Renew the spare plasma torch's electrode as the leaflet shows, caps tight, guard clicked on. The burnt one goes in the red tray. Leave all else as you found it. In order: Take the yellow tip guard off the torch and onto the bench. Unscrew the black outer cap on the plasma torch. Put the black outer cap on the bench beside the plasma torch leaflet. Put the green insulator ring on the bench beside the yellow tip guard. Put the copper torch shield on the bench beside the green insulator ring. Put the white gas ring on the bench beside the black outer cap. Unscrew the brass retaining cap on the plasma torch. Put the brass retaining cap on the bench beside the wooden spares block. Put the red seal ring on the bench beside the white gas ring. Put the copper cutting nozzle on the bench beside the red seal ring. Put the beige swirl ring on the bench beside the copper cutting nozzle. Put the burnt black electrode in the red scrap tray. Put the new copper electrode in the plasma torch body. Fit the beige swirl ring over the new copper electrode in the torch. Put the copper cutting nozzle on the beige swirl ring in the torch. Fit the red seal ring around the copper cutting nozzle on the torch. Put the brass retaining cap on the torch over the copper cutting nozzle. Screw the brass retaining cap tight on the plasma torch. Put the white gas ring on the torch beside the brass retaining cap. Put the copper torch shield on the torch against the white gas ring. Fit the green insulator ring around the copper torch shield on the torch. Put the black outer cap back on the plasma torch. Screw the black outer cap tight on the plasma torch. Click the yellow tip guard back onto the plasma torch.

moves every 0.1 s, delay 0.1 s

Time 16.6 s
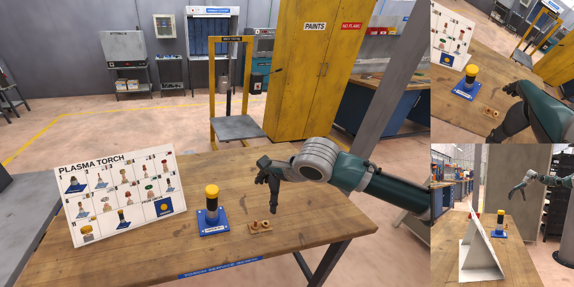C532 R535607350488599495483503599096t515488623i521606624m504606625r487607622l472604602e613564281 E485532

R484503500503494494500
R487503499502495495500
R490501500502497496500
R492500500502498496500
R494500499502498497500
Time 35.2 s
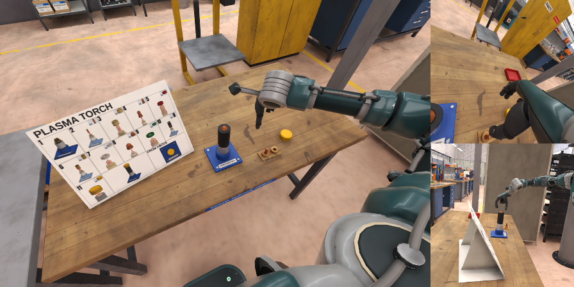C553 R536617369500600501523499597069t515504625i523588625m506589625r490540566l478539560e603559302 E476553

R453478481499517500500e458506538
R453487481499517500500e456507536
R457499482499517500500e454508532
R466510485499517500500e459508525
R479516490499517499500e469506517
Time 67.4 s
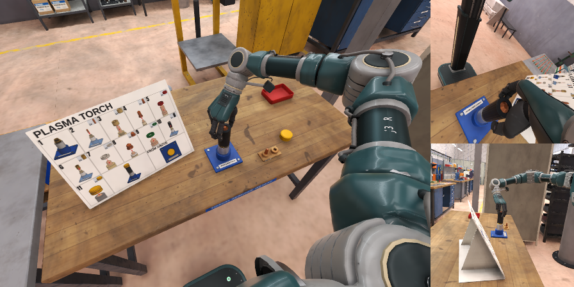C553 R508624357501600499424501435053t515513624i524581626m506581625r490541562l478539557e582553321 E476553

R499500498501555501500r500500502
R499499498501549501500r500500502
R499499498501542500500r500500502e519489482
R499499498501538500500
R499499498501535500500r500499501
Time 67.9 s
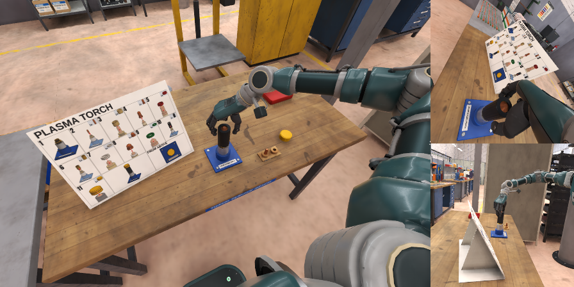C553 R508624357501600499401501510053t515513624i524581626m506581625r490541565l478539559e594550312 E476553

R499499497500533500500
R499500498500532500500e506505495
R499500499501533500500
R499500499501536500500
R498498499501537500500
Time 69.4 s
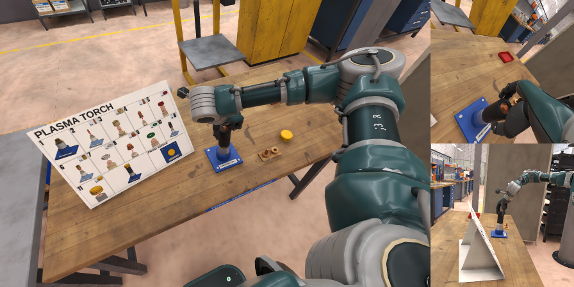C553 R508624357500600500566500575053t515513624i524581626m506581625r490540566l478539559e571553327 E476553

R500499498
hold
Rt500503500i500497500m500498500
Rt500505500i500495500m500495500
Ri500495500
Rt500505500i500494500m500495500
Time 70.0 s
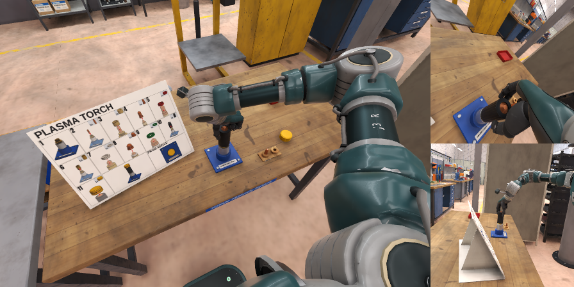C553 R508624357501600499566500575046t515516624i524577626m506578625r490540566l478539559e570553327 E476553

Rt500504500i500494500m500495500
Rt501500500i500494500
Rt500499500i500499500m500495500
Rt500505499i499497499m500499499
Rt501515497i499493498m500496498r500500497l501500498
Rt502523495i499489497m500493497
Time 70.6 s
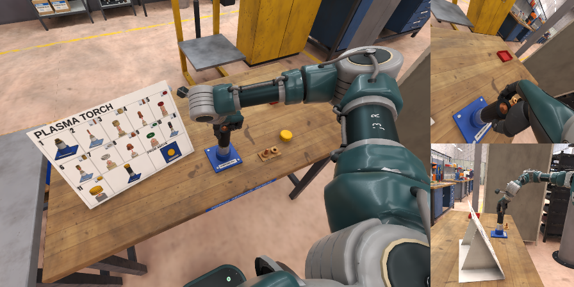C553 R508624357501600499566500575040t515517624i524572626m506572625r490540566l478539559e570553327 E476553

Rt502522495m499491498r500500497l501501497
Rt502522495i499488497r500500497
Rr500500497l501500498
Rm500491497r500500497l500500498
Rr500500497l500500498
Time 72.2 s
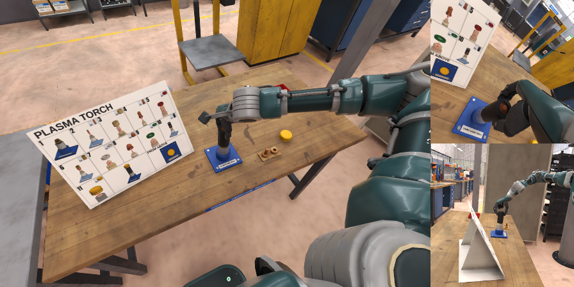C553 R508624357501600499452501588037t515519624i524571625m506571625r490542556l478542551e596551310 E476553

R499498499500463501500
R500498499500465501500
R500498499500468500500
R499499499500475500500
R498499498500483501500
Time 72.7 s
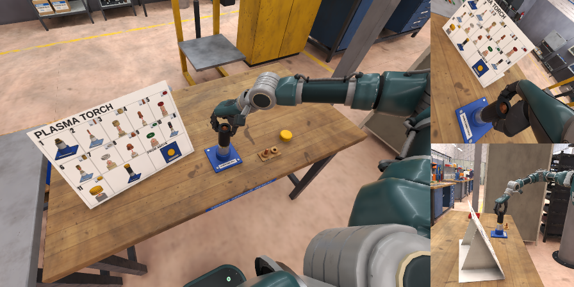C553 R508623358500600500410500543037t515520624i524571626m506571625r490542556l478542551e597549309 E476553

R499499498500491500500
R500499498500497500500
hold
hold
R500491498500504500500t500522495r500501500
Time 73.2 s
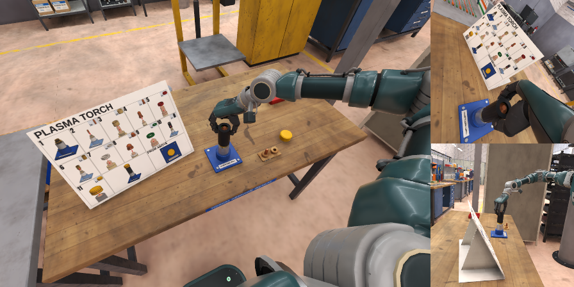C553 R508623357500600500406500533037t515520624i524571626m506571625r490542556l478542551e597550309 E476553

R500482499500508500500e504493495
R499473498500510500500
R499468498500510499500
R499464499500509499500
R499464499500509500500
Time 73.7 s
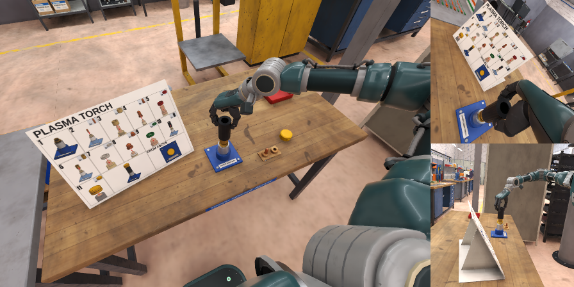C553 R508613357500600500410500544037t514520624i524571626m506572625r490543556l478542551e599546307 E476553

R498465498500509500500
R496466496500510500500
R486469491500510500500e495487503
R473476484500509500500
R461494478500509499500
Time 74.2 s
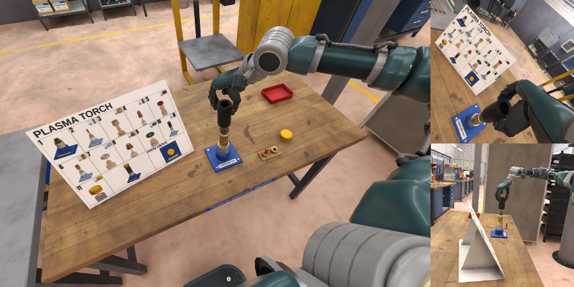C553 R504594355500600500420500560037t513520624i524571626m506572625r490543556l478542551e597540307 E476553

R456512474500509499500t503521495i498488497
R455525472500510500500
R456530473501510501500e461496528
R456532473501510501500e453499530
R456531473500509500500e447506530
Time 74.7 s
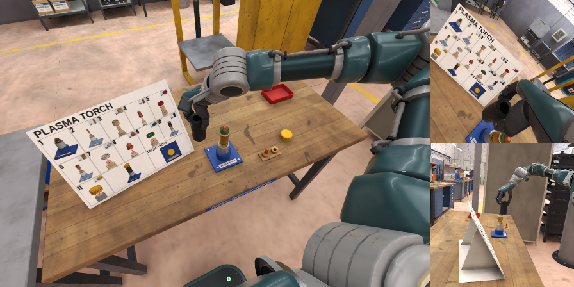C553 R483604343500600500431500573037t514520624i524571625m506572625r490543556l478542551e578536322 E476553

R456531473500509500500e442511527
R456532473500510500500e441515524
R457532473500510501500e438519519
R457531473500510501500e437523514
R457532473501510500500e434526508
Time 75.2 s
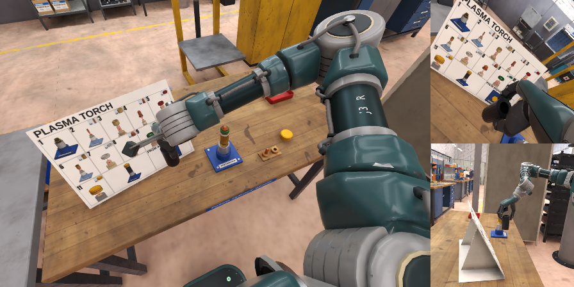C553 R461621329500600500445501583037t514520624i524571625m506572625r490543556l478542551e546545333 E476553

R456532473501509500500e435529502
R456532474500509500500
R458531474500508500500e442529491
R461529475e450527488
R465527477e458524486
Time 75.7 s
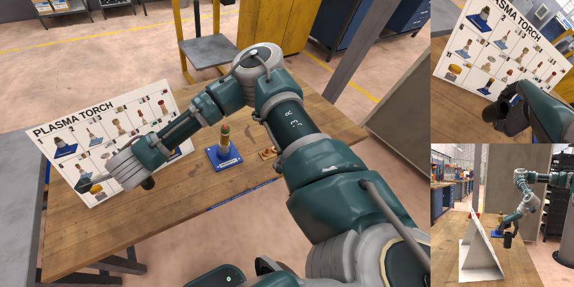C553 R439637316501600500458501591037t514520624i524571625m506572625r490543556l478542551e515559330 E476553

R474524483e470519488
R483519490
R493512495
R498505498500500501500
hold
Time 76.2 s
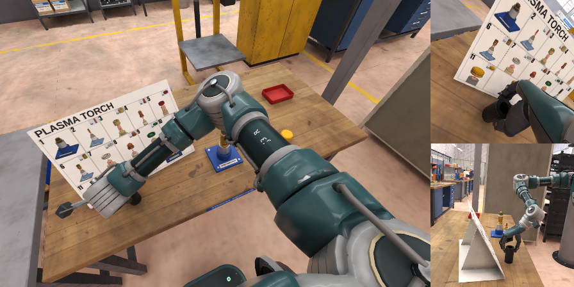C553 R429647311501600500458500591037t514520624i524571625m506572625r490543556l478542551e506566327 E476553

hold
Rt504522495
hold
hold
Rt501511498i499494499m500496499
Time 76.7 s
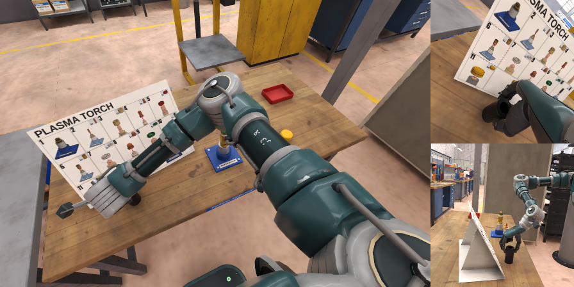C553 R429647311500600500458500591037t515520624i524571625m506572624r490543556l478542551e506566327 E476553

Rt499500500i500499500m500500501
Rt499499500i500501500m500501500
Rt499499500i500502500m500502500
Rt500499500i500503500m500503500
Rt500498500i500503500m500503500
Rt500493500i500509500m500508500r500499502l500499503
Rt501494500r500498506
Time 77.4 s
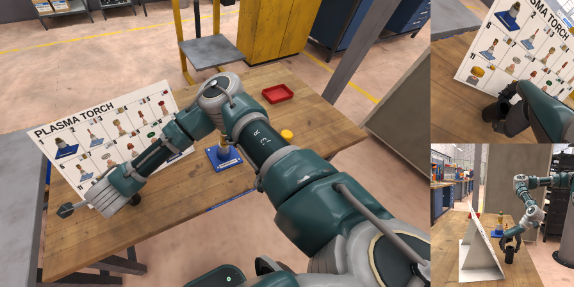C553 R429647311500600500459500591044t514516624i524575626m506575625r490543556l478542551e506566327 E476553

Rt501496500r500499505l501498506
Rr500499503l500499504
Rr500500502l500500503
Rm501501500r500500502l500500502
Rt500501500r500500502
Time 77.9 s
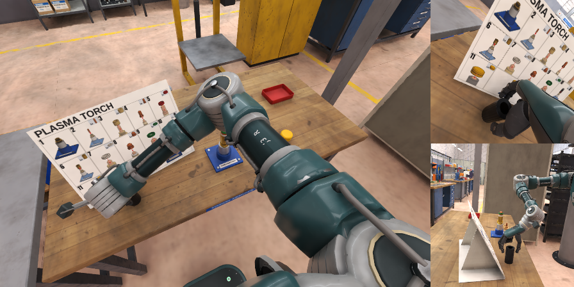C553 R429647311500600500458500591056t515511624i524582626m506582625r490541563l478540557e506567327 E476553

Rr500500502
Rr500500502l501500501
hold
R500495499r500499501
R500487499r500499501l500499501
R500477499
R500468498e504481504
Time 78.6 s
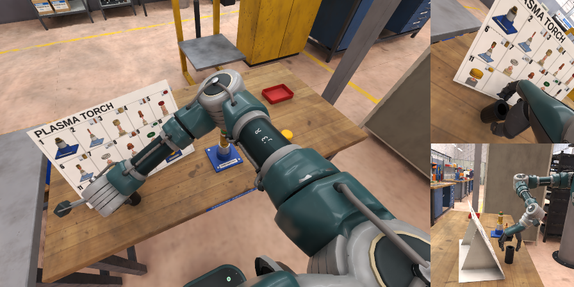C553 R429642311500600500459500591056t515511624i524582626m507582625r490540566l479539559e507564327 E476553

R508464503e512474507
R523467512
R536473520
R545479525
R549482527e556482508
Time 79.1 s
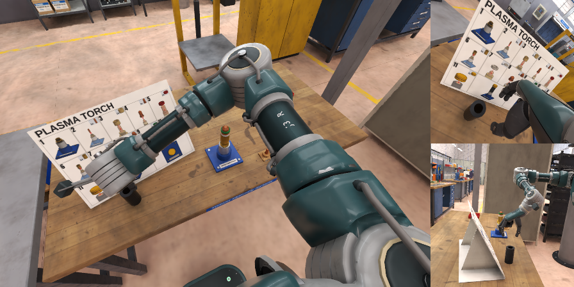C553 R442627318500600500458500591056t515511624i524582626m507582625r490540566l479539560e523553333 E476553

R550483528e560482504
R549483527e560483499
R548482527e561485494
R549483527e562487489
R549483527
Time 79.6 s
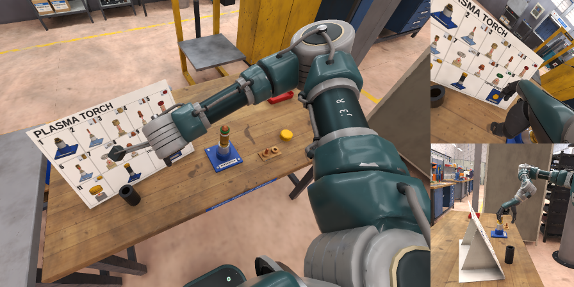C553 R465619332500600500458500591056t515511624i524582626m507582625r490540566l479539560e548545333 E476553

R549482527500501499500
R549483527
R549483527e556496472
R549483527500500500500e551499469
R547487526e545503469
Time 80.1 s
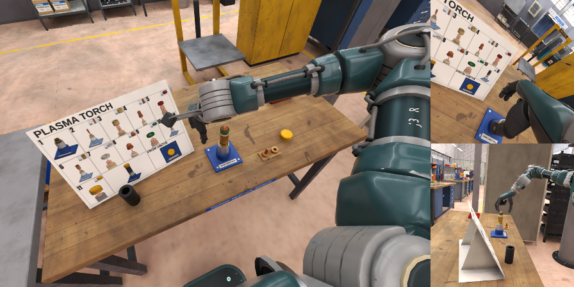C553 R493610348500600500459500591056t515511624i524582626m507582625r490540566l479539560e584542319 E476553

R543497524e537508472
R534507519
R522514512
R510514505
R503509501
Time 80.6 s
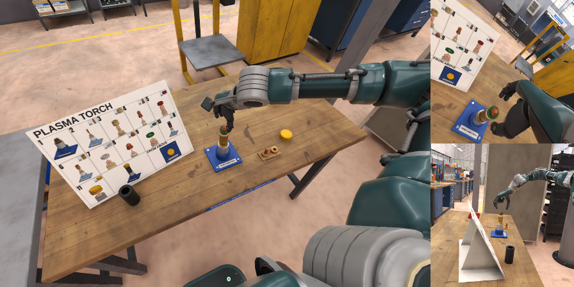C553 R508612357500600500459500591056t515511624i524582626m507582625r490540566l479539560e595545310 E476553

R500504499
hold
hold
hold
R499504499t500505500i500495500m500495500
R500509499
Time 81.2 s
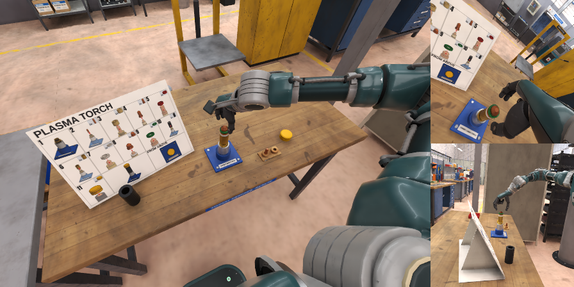C553 R508614357500600500459500591056t515511624i524582626m507582625r490540566l479539560e596546310 E476553

R500513499t500505500i500495500
R500513498t500502500i500499500m500499500
R499510498t500509499i500496499m500496499r500500499l500501499
R499506499t500501500i500499500m499500500r500501500l501500500
Rt500508499i500495500m500496500r500500499l500500499
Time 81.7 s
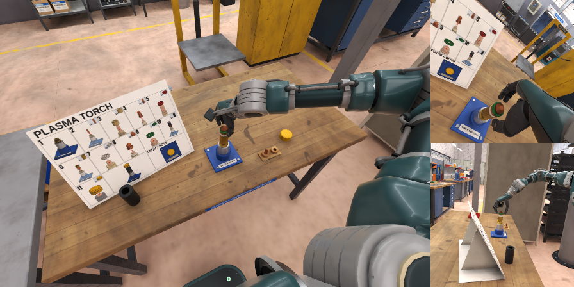C553 R508620357500600500459500591041t515520624i524575625m507576624r490540565l478539559e595548311 E476553

Rt500497500i500501500m500500501r500500501l500500501
R500499498i500501500
hold
Rt500502500i500497500m500497500
Rt500504500i500495500m500495500
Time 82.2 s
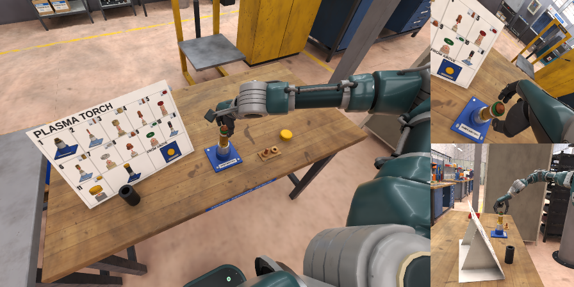C553 R508620357500600500459500591041t515519624i524575625m506575625r490540566l478539560e595548311 E476553

Rm500495500
Rt500504500i500495500m500495500
Ri500495500m500495500
Rt500503500i500495500m500495500
Rt500503500i499500500m500495500
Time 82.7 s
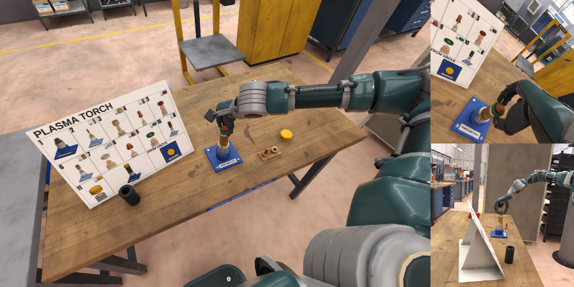C553 R508620357500600500459500591029t515523624i524568625m506568625r490540566l478539560e595548311 E476553

Rt500499500i500501500m500495500
Rt500503499i500497499m500499499r500500499l500500499
Rt500504499r500500497l501500497
Rt500506500m500499499
Rt500505500r500500497
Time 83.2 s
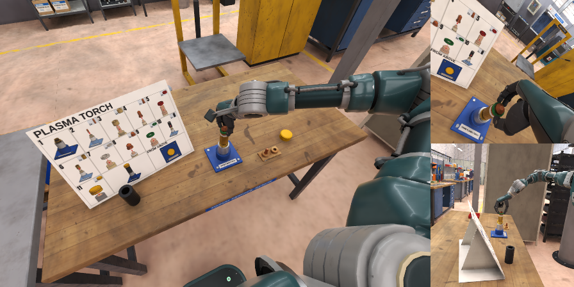C553 R508620357500600500459500591028t515523624i524567625m506566625r490540564l479539558e595548311 E476553

Rr500501498l500501498
Rr500501498
hold
R499498499
R499492499
R499483499
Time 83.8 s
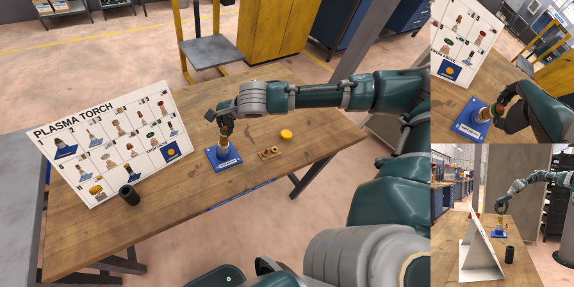C553 R508619357500600500459500591028t515524625i524567625m507566625r490541561l479540556e595548310 E476553

R501474499
R503470500e506492493
R513471507e511494488
R524478516e516498483
R534498522
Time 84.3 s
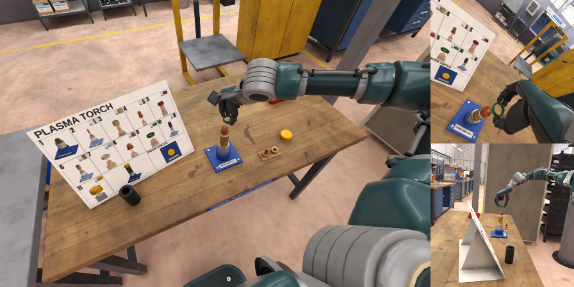C553 R514606361500600500459500591028t515524625i524567625m507566625r490541561l479540556e600546306 E476553

R538518524
R537534523
R533541521
R531544520t501505499i499497500m500498499r500500499l500500499
R531544520
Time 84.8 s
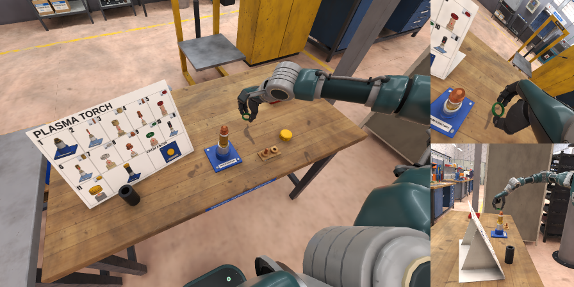C553 R530620372500600500459500591028t515524625i524567625m507566625r490541561l479540556e604550301 E476553

R531544520
R531544519t501505499r499501499
R531544519
R531543519
R529540519
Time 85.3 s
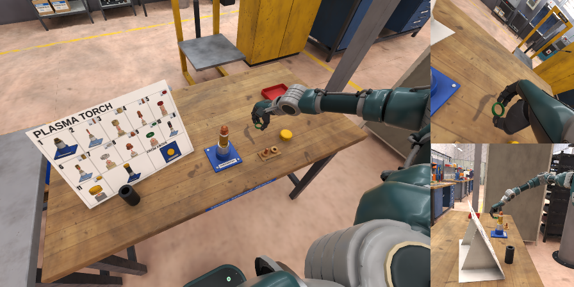C553 R548646384500600500459500591027t516524624i524567626m507566625r490542560l478540555e600555305 E476553

R526536516e487515513
R519528512
R512521507
R505511503
R501505499500500499500
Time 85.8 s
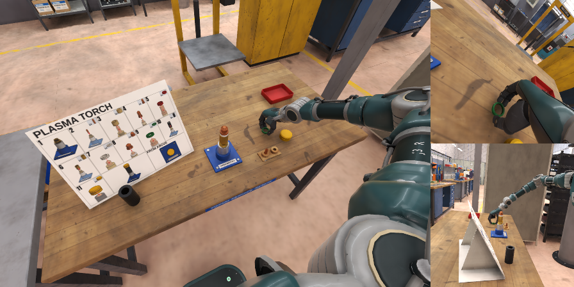C553 R557660391500600500459500591027t516524624i524567626m507566625r490542560l478540555e595561309 E476553

hold
R498500497
hold
hold
Rt500503500i500498500m500499500
Rt500501500i500500501m500500501
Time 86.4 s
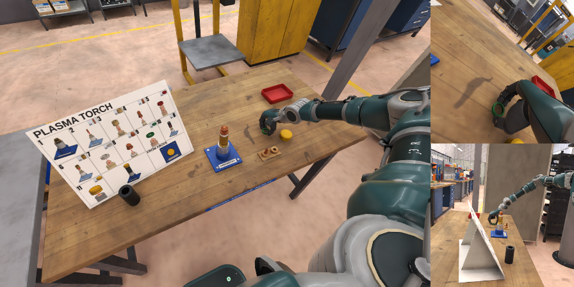C553 R557660391500600500459500591027t516524624i523567626m507566625r490542560l478540555e595561310 E476553

Rt500499500i500501500m500501500
Rt500499500i500502500m500502500
Rt500498499i500503499m500503499
Rt500497500i500504500m500503500
Rt500492500i500511500m500509500r500500502l500500502
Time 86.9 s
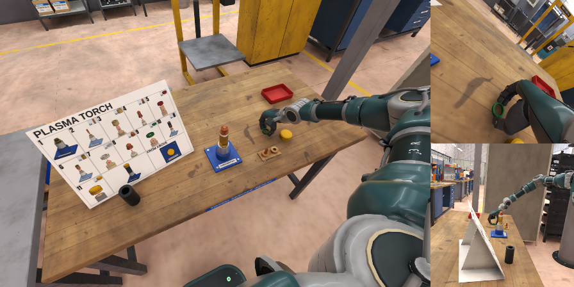C553 R557660391500600500459500591033t515521624i523569625m507569625r490542560l478540555e595561310 E476553

Rt500494500i500512500r500498503
Ri500512500r500498503
R499499498t500501500r500499503l500500502
Rt500501500
Ri501501500r500500502
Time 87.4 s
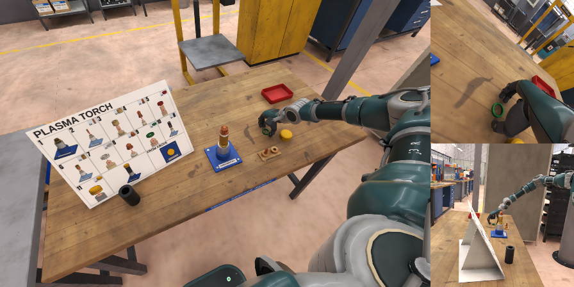C553 R557660391500600500459500591048t515516624i524582625m507576625r490540565l478540558e595561310 E476553

Ri501499500m500501500r500500502
R498498498i501498500l501499501
R498494498i500496500m499501500
R498487497
R495478495i499497500
R489469491l500500501
R480463485i500499500m501500500
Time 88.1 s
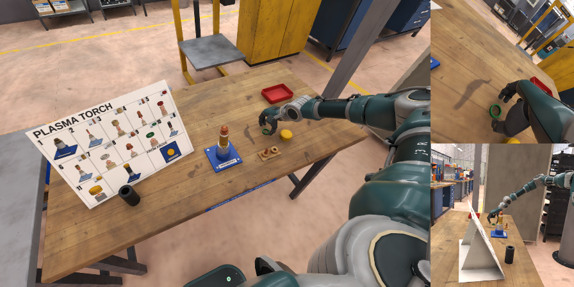C553 R556654390500600500459500591046t515516624i524578625m506577625r490540566l479539559e598558307 E476553

R472460479
R466460476
R464459475
R464459475
R464459476
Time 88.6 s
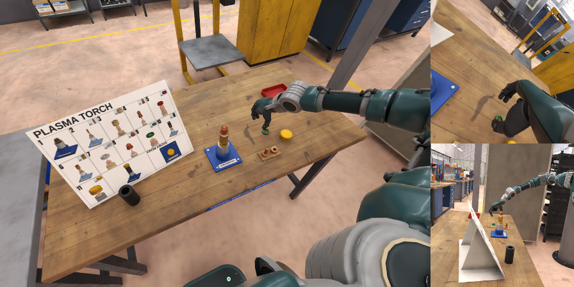C553 R543636381500600500459500591046t515516624i524577625m507577625r490540566l478539560e603555301 E476553

R464459476
R464459475e498491501
R464460475e495488505
R462463474
R461474473
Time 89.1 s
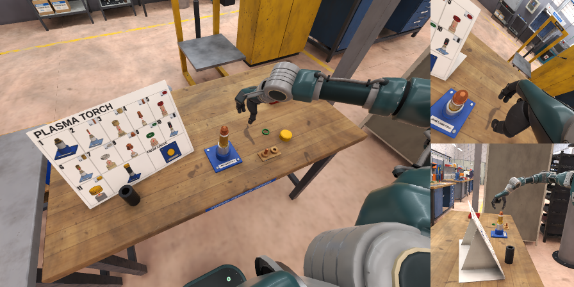C553 R525615369500600500459500591046t515516624i524577625m507577625r490540566l478539560e603551302 E476553

R462490473
R469506478
R479515485
R489515492
R496509496
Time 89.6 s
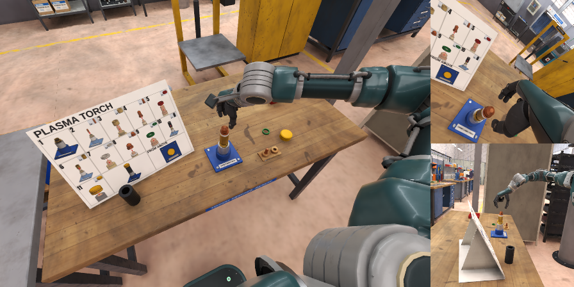C553 R509611358501600500459501591046t515516624i524577625m507577625r490540566l478539560e597548309 E476553

R499503498
R500500498501500501500
hold
hold
hold
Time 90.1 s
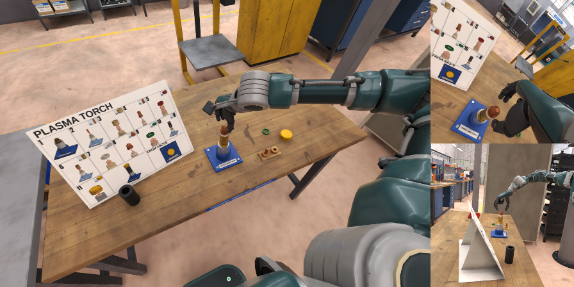C553 R508614357500600500459500591046t515516624i524577625m507577625r490540566l478539560e596549310 E476553

R499504500t500505500i500495500m500495500
R500508500
R500512499i500495500m500495500
R500512499t500503500i500499500m500499500l501500499
R499509499t500505499i500498499m500498499r500500497l501500498
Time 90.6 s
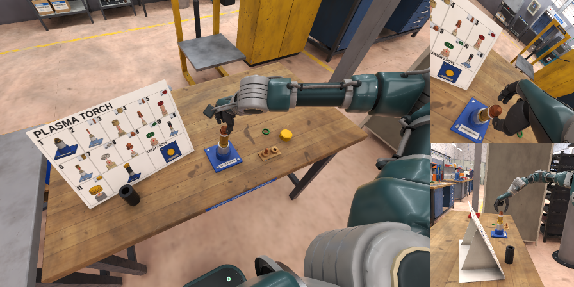C553 R508618357500600500459500591036t515521624i524572625m507572625r490540566l478539560e596550310 E476553

R499505499t500501500i500499500m500499500r500501500l501500500
Rt500504500i500497500m500497500r500501499l500500499
Rt500498501i500501501m500500501r500500501l500500501
Rt500499500i500501500
hold
Rt500504500i500496500m500497500
Rt500505500m500494500
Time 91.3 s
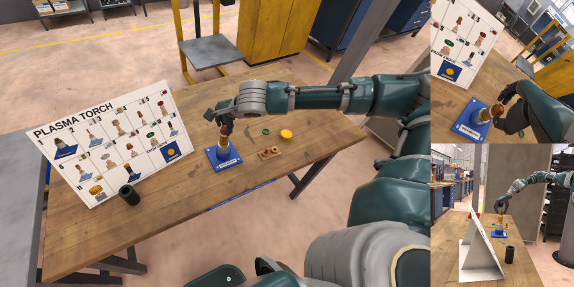C553 R508620357500600500459500591033t515523624i524571625m507571626r490540566l479539559e596551310 E476553

Rt500505500i500495500
Rt500505500i500495500m500494500
Rt500504500i500495500m500494500
Rt500504500i500495500m500494500
Rt500499500i500494500m500499500
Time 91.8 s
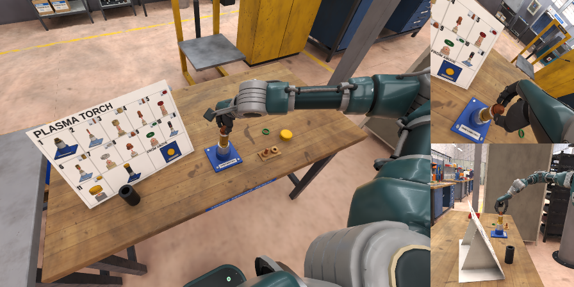C553 R508619357500600500459500591019t515529625i524564626m507563626r490540566l479539559e596551310 E476553

Rt500503499i500499500m500498499
R500500498t500508498i499498499m499496498r500500499l500500499
Rt501510498r500500497l500500497
Ri499497499
Rr500500497
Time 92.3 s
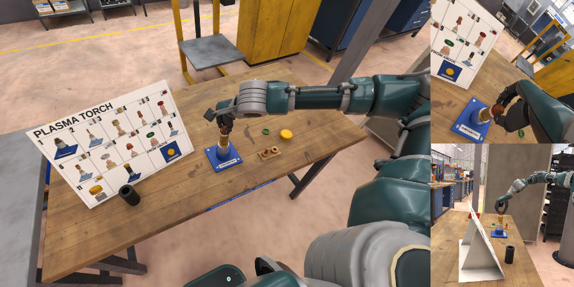C553 R508620357500600500459500591018t515530625i524563626m506562626r490540564l478539557e596551310 E476553

Rt500507498r500500497l501501498
Rl501501498
hold
R499499499r500501498l500500498
R499492499
R500484499
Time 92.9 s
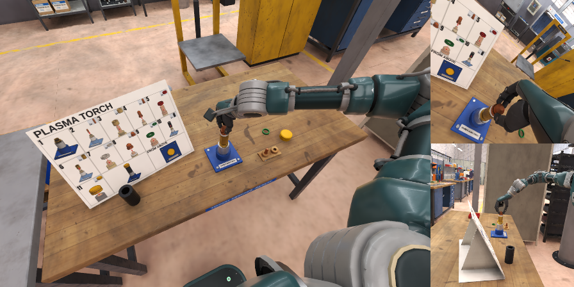C553 R508619357500600500459500591018t515530624i524562626m506562626r490540560l479540554e596551310 E476553

R502476501
R505472504r500501499e507491493
R515476515e509491490
R525486525499500499500e512497488
R530508528e510506490
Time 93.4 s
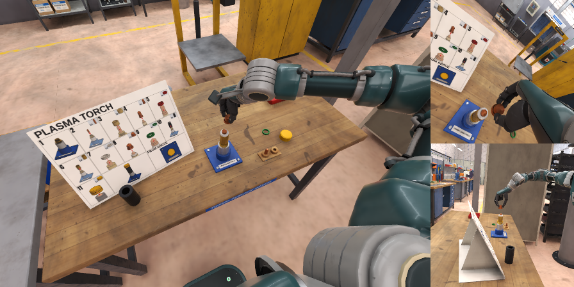C553 R514608364500600500459500591018t515530624i524562626m506562626r490541559l479540553e599548307 E476553

R527527526e505508495
R524542522t500508498m500495498l500501500e503509498
R520546520501500500500t500509498i499495498r500501499l500501499e499510502
R519548517e496510505
R519548517r500501498l500501498e493510507
